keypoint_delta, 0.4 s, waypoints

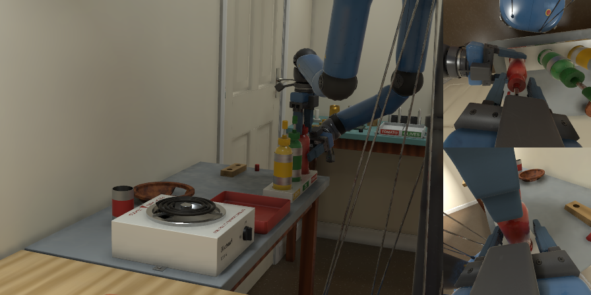R 269 431 1969, -64 35 -68, -73 0 68, 66. L 270 349 1969, 0 100 0, -64 0 -77, 48. Base. Camera 521, 0 21 98, 100 -2 0

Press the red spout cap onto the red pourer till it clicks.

R499500500506501495496501502 L500499500511501493490501507 B500500500
